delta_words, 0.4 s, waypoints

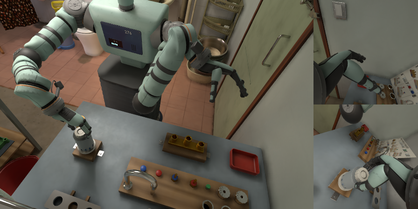R -222 547 340, -1 100 0, 93 1 -36, 47, tips 13 10 105, 18 69 106, 4 69 105. L 228 335 341, 24 60 -76, -97 5 -26, 81, tips 13 10 103, 18 -89 104, 3 -89 105. Base. Camera 689, 6 75 66, 100 -9 0

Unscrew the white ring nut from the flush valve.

R right 1 cw 51 tipright 1 open 1t500500500i499500500m500500500 L right 0 B500500500
